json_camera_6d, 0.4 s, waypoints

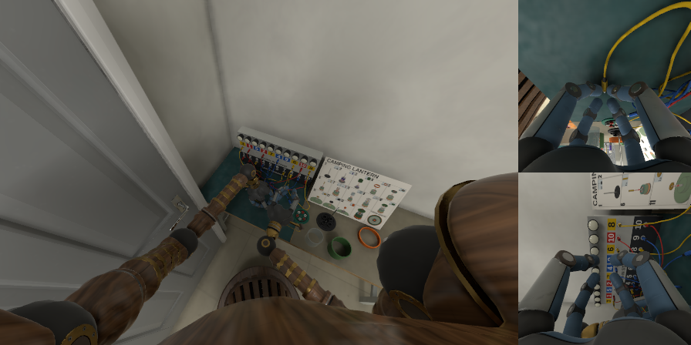R 153 101 872, 43 -73 52, -64 16 75, 35, tips 0 -27 179, 27 0 179, 0 28 179, -27 0 179. L 38 188 1040, 34 68 65, -25 -60 76, 19, tips 0 20 179, 19 0 179, 0 -20 179, -20 0 179. Base. Head -10 54. Camera 983, 0 -58 -81
{"right": {"position": [0.153, 0.101, 0.872], "rotation": [0.639, 0.659, 0.397, -0.636, 0.163, 0.754], "gripper": 0.035, "thumb": [0.000, -0.027, 0.179], "index": [0.027, 0.000, 0.179], "middle": [0.000, 0.028, 0.179], "ring": [-0.027, 0.000, 0.179]}, "left": {"position": [0.038, 0.188, 1.040], "rotation": [-0.908, 0.418, 0.031, -0.252, -0.604, 0.756], "gripper": 0.019, "thumb": [0.000, 0.020, 0.179], "index": [0.019, 0.000, 0.179], "middle": [0.000, -0.020, 0.179], "ring": [-0.020, 0.000, 0.179]}, "base": [0.000, 0.000, 0.000], "head": [-0.183, 0.948]}

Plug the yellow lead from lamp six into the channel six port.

{"right": {"position": [0.153, 0.101, 0.872], "rotation": [0.640, 0.658, 0.397, -0.636, 0.163, 0.755], "gripper": 0.035, "thumb": [0.000, -0.027, 0.179], "index": [0.027, 0.000, 0.179], "middle": [0.000, 0.028, 0.179], "ring": [-0.027, 0.000, 0.179]}, "left": {"position": [0.038, 0.189, 1.043], "rotation": [-0.907, 0.419, 0.032, -0.254, -0.606, 0.754], "gripper": 0.015, "thumb": [0.000, 0.017, 0.179], "index": [0.016, 0.000, 0.179], "middle": [0.000, -0.017, 0.179], "ring": [-0.017, 0.000, 0.179]}, "base": [0.000, 0.000, 0.000], "head": [-0.182, 0.947]}
